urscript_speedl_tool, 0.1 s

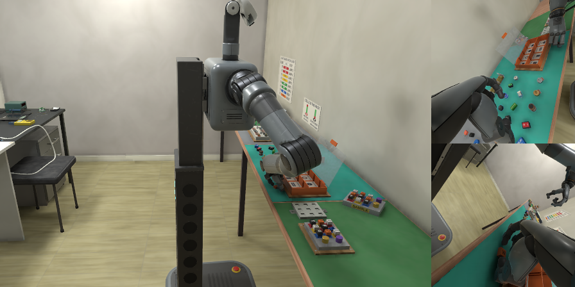R 282 643 1247, 28 95 16, -33 -6 94, 14, tips 17 25 107, 26 67 108, 6 44 75, -13 40 66. L 252 473 1681, 1 100 0, -87 1 49, 27, tips 17 -17 107, 27 -76 109, 6 -44 75, -13 -40 67. Base. Camera 644, 1 34 94, 100 -2 0

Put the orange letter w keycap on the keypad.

speedl(in_tool([-0.005, -0.006, -0.034, 0.05, 0.01, 0.02]), a=5) # right
rq_move(233) # right
set_thumb([-0.005, 0.024, 0.001]) # right
set_index([0.000, -0.026, -0.004]) # right
set_middle([0.000, 0.000, 0.000]) # right
set_ring([0.000, 0.000, 0.000]) # right
speedl(in_tool([0.000, 0.000, 0.000, 0.00, 0.00, 0.00]), a=5) # left
rq_move(184) # left
set_thumb([0.000, 0.000, 0.000]) # left
set_index([0.000, 0.000, 0.000]) # left
set_middle([0.000, 0.000, 0.000]) # left
set_ring([0.000, 0.000, 0.000]) # left
set_base([0.000, 0.000, 0.00])
